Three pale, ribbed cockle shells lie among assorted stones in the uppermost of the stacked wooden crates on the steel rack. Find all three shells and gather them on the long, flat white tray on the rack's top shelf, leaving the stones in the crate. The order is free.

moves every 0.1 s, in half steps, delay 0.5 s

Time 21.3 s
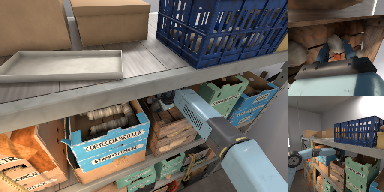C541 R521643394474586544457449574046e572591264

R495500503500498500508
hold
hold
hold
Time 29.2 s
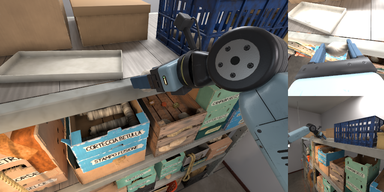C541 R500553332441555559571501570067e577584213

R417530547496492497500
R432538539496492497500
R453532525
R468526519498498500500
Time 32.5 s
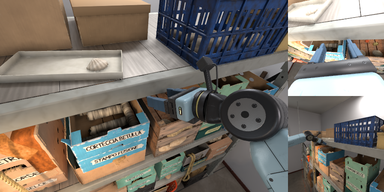C541 R515575332443544569580511559068e579587192

R527586582498518510500
R526586586499516508500
R522578583499514506500
R521568579498512502500
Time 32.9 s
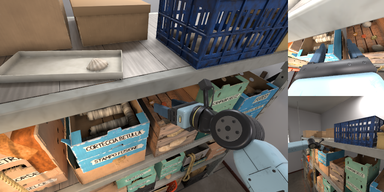C541 R521590341448542574585519549068e579587191

R519560578494510497500
R520558583491508490500
R523558579488506486500
R523552567485502481500
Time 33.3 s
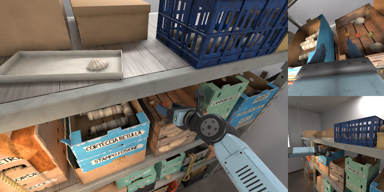C541 R527608359454539580589526538068e579585202

R524548551484500477500
R526544539482498475500
R526538525480494472500
R530536515476492472500
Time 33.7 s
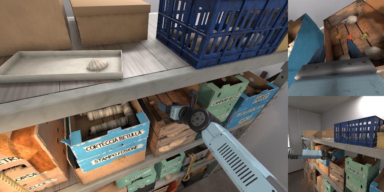C541 R532623378462546580592523530068e577584223

R529534507475488469500
R530534501475484467500
R529530497473478467500
R530526493473474469500
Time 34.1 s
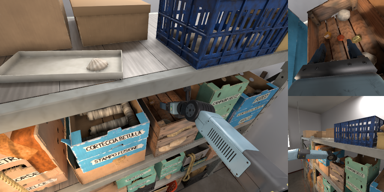C541 R536632386469560574595512529068e578584233

R528522491472470471500
R526516488474468473500
R524514488476468476500
R526512488475466478500e495512542
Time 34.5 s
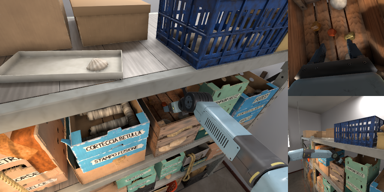C541 R543641387479580556591495540068e578586246

R523510486477466480500e495512540
R520508487479468482500
R520506487484474487500
R515504492490482490500
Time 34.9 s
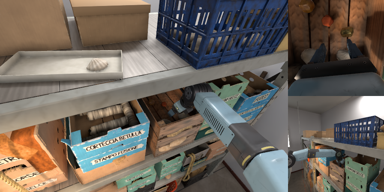C541 R549645385486592536578488561068e579588255

R511502496495488493500
R507502497497494495500
hold
R502500498500498498500
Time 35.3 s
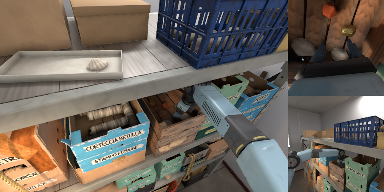C541 R553647383491597521562489577068e578590261

hold
hold
R501502496494492501500
R501502492486486502500
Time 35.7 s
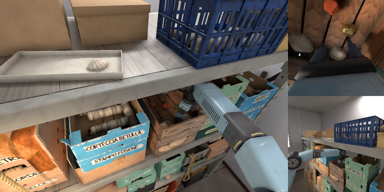C541 R555647382493599515556491582068e579591264

R502502488482478497500
R507502483485474491500
R513500482490474488500
R519500483494476489500
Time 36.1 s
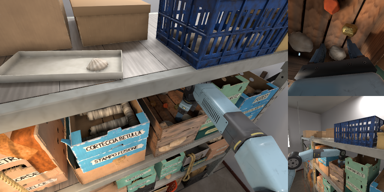C541 R555647382493599515555492583068e579591264

R523498486497480491500
R524498488499486496500
R519498493
R511498496500498500481
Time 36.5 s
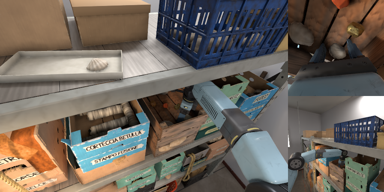C541 R556648380495600502541500591068e579593269

R505498497
hold
hold
R498498500500496500500
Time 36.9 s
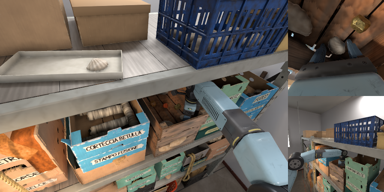C541 R561648377500600500529500596068e580592267

R494500499500480500500
R492500499500464500500
R490500498500452500500
R488500500500448500500
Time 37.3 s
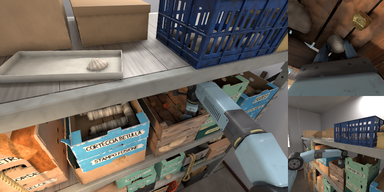C541 R562648377500600500529500596050e580592267

R488500500500446498500
R490500500502446498500
R490500500502448500500
R490500500500448500500
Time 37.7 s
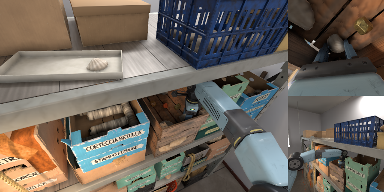C541 R561648377500600500507500600050e581592267

R488502500500448500500
R486502500500448500500
R485502504500450502500
R481502507502450502500
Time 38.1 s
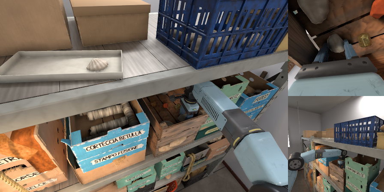C541 R559648377500600500470500595050e581592268

R478502508502452500500
R472500509502454500500
R467500513502456502500
R461500512500456502497
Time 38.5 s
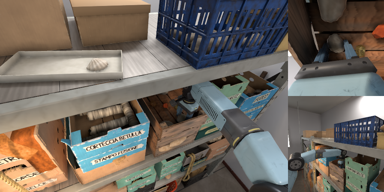C541 R556648377500600499437501578050e582593269

R458502511500460500496
R456502509502464500509
R450504510502466502500e498510522
R458504507502474502500
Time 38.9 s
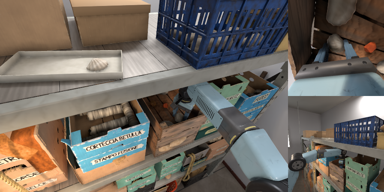C541 R551648379500600500415500553049e582594272

R475504504500486502500
hold
hold
hold
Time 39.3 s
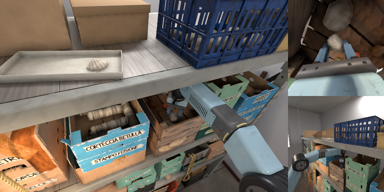C541 R544647380501600500405501532047e581596275

R500498498500500500500
hold
hold
R500498500
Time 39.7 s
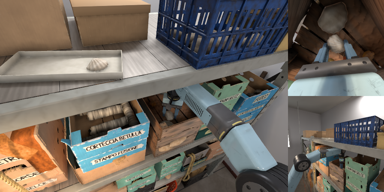C541 R540648381501600499403501523049e580597278

hold
R496498499
R492500501502496502500
R479500505502490502500
R461500505502484500500
R444500505500486500500
R438500506500500500500
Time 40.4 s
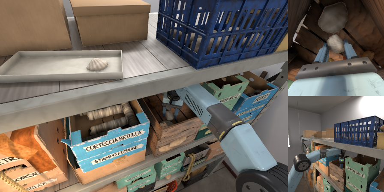C541 R540648381501600499403501523049e580597278

R445500511500520502500
R461500514500544502500
R479500517500564502500
R489502516502572500500
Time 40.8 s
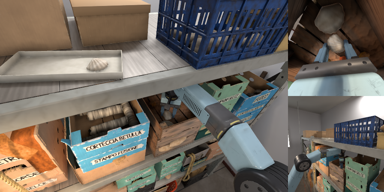C541 R535648382501600500401500515049e578599281

R498502514502570500500
R502500512502566502500
R505502509500556502500
R505502505500544500500
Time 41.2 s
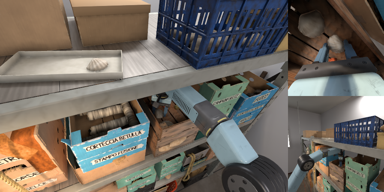C541 R525648385500600500406500535049e573602286

R504502503500530500500
R502502500502516500500
hold
R500502500500502500500
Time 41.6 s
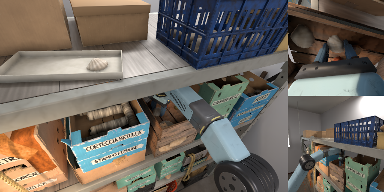C541 R525648387500600500430500571049e570602287

hold
hold
R500502500502500500497
hold
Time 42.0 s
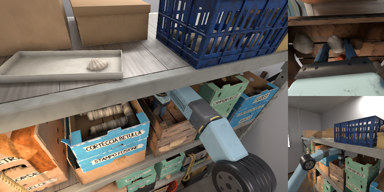C541 R526648388500600500448500585050e569602287

hold
hold
R500500498504498503500
R500498498509498506500
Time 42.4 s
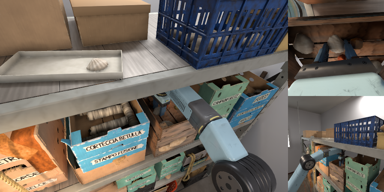C541 R526648388500600500448500585049e569603287

R500496498514500511500
R500494498520500514500
R501494496522500514500
R501492496524500514500
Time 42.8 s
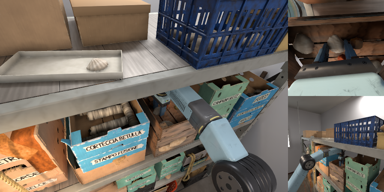C541 R526648388500600501448499585049e569602286

R503492496524500514497
R503492494526500515500
R503492494524500514500
R503492494524500514500
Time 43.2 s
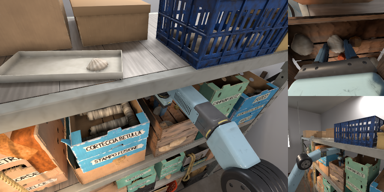C541 R526647388492599513448485584048e573597278

R503494494522500514497
R503494494518500511500
R503498496515500509500
R500498500513500508500
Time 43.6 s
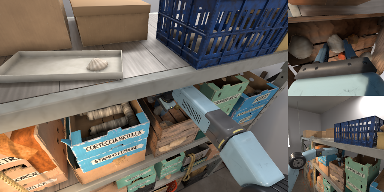C541 R526645387482594530451465580046e576592266

R497498506509500506500
R492498513
R486500522502500500497
R483500526
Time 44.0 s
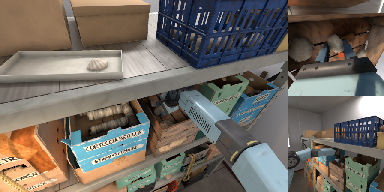C541 R527644387475588541454452575045e578589258

R483502526
R484502524500500500500
R486504522498500500500
R489502516496500499500
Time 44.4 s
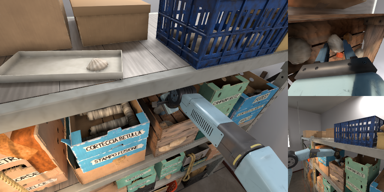C541 R526643388472584546456446572045e578588256

R492502511496500497500
R495502507
R497502504498500500497
R500500502500500500509
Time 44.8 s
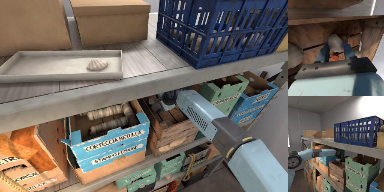C541 R523643393472585546456447572044e577590261

hold
hold
R498496500
hold
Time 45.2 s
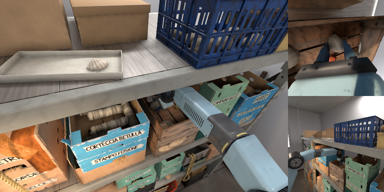C541 R521643395474586543455449574044e576592266

hold
hold
R500490498502500502505
R500482498506500503516
R501476496511500506500
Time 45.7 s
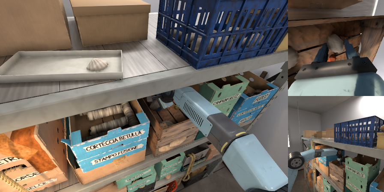C541 R521644396474586543455449574053e576592266

R500476498513502508514
R500478502508514515500
R495482505502528525500
R497486506496542536500
R497488504490552545500
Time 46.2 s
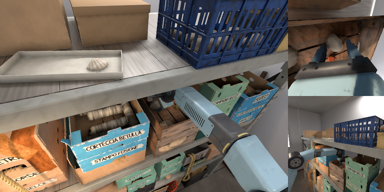C541 R521642396472585546456447572068e577591265

R502492500482556548500
R501496496474558546500
R503504496466558543500
R499510496463556540500
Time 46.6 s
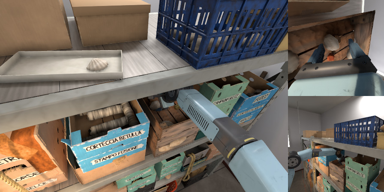C541 R521638396467577554480438576077e577590260

R500516500459554536500
R496518501458550529500
R493524507464544522500
R490526509471536515500
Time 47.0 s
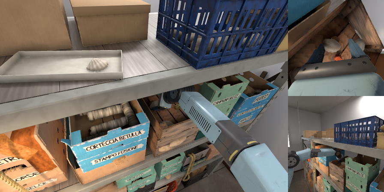C541 R521637396465575556526451583077e576589258

R490522509478526510500e495512532
R493516507487516506500e500510524
R495508503493508503500
R498502500498504500483
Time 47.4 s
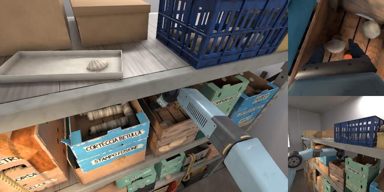C541 R521641397466582546565485575077e574591262

hold
R498496498500500500500
R500498500
hold
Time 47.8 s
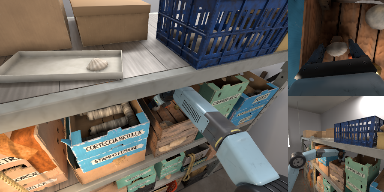C541 R519646398467585540577499563077e573593269

hold
hold
R500494500
R500492500502500500500
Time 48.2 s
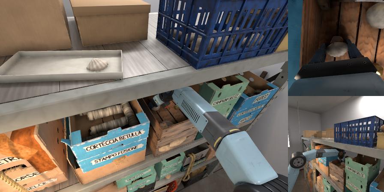C541 R519646399468586540578500563064e572593269

R498486498504500503500
R498480498505500505500
R498482500507500505500
R498486500505500505500
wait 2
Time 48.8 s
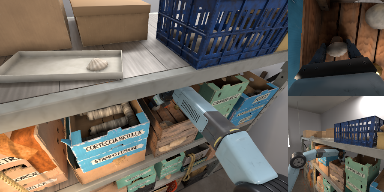C541 R519645399467585541578500563064e573593269

hold
hold
R507488481507500505500
R515478460512502512500
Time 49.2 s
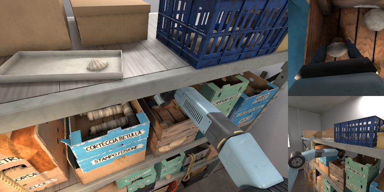C541 R519642399464582544578500563064e573592267

R522466443515504517500
R522468441515506519500
R525464437513506518500
R523460435513504518500
R521458435511502518500
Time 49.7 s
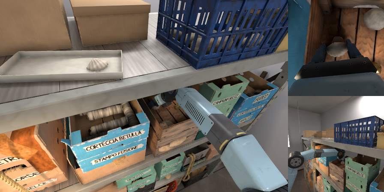C541 R520640395461579548578501562064e575590261

R519456434511502518500
R517458436509502516500
R513456435508502515500
R507454434506502513500
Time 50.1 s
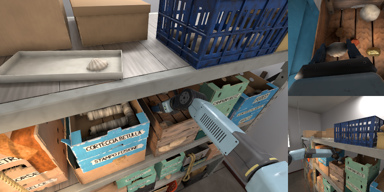C541 R524635384454569556580505560064e577586246

R502450429506500513500
R494440426506498511500
R487428421506494511500
R479416419507492509500
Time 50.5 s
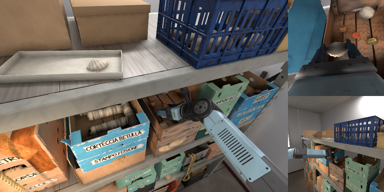C541 R528626371447559562580510559064e578584227

R471406420505490505500
R462404425504488503500
R459406432502488502500
R452404437502488500500
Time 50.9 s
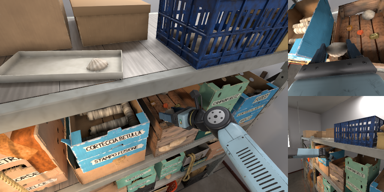C541 R527613354441550564578515560064e576585206

R443400440504488501500
R442404446504486501500
R445412454504486501500
R443418466504486499500
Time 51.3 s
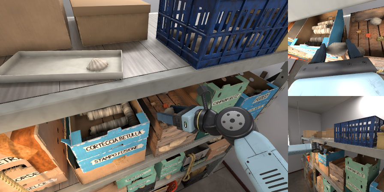C541 R522597340436546561574516566064e576586196

R438416469504486499500
R432420480504486499500
R429426490506484499500
R420432503506482501500
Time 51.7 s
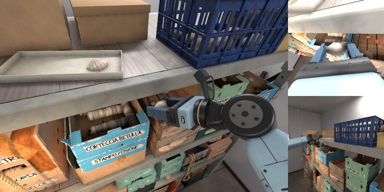C541 R511577328431545556568514572064e575587193

R414438514506482501500
R404446528506480501500
R398452540508480501500
R392464551508478501500
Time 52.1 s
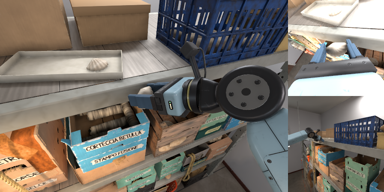C541 R495559323426545550559510580064e574585202

R390474552508478503500
R389486556506480503500
R391494555505480505500
R389508554505480505500
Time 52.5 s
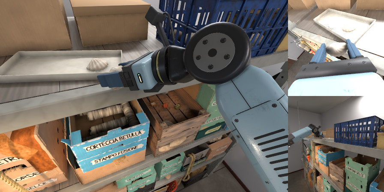C541 R479548326420543542549507587064e574584219

R392518551505482505500
R398528540505484505500
R416532526505488507500
R441528514503492507500
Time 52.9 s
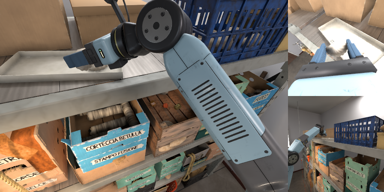C541 R454544339414540530534503594064e564590259

R461520505503494505500
R475514502
R486506502
R490504500
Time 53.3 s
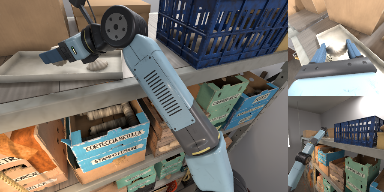C541 R436549347410537522524501597064e549600275

R489506502
R489508502
R489508502500500500513
R494506501
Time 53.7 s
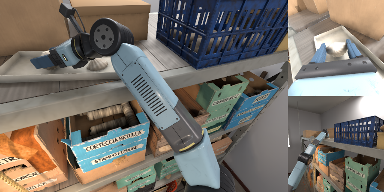C541 R428553349408534519521500598064e544603279

hold
hold
hold
hold
